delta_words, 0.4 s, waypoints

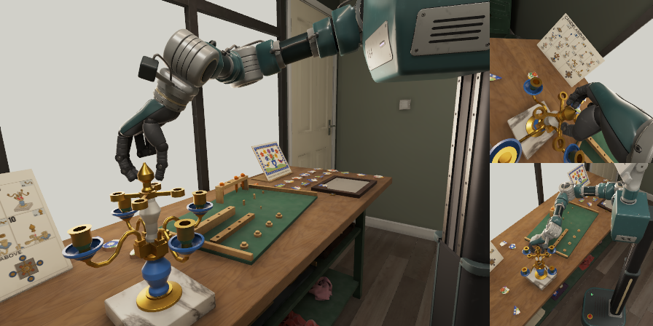R -189 106 488, 1 100 1, -97 0 25, 37, tips 15 20 124, 24 72 125, 6 73 125, -10 41 65, -22 40 58. Base. Camera 399, -1 19 98, 100 4 0

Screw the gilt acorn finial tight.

R up 1 away 1 ccw 45 close 1t500500500i500500500m500499500r500499501l501499502 B500500500
